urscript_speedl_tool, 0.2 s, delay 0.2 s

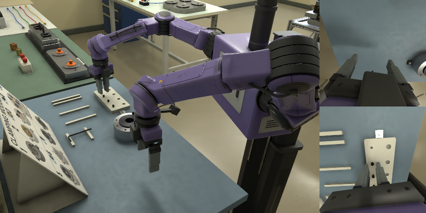R -240 624 1126, 0 100 0, 76 0 65, 22. L -23 562 624, 0 100 0, -38 0 93, 88. Base. Camera 680, 1 53 85, 100 -2 0

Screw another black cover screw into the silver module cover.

speedl(in_tool([-0.002, 0.003, 0.002, 0.00, 0.00, 0.00]), a=5) # right
rq_move(196) # right
speedl(in_tool([0.000, 0.000, 0.000, 0.00, 0.00, 0.00]), a=5) # left
rq_move(15) # left
set_base([0.000, 0.000, 0.00])
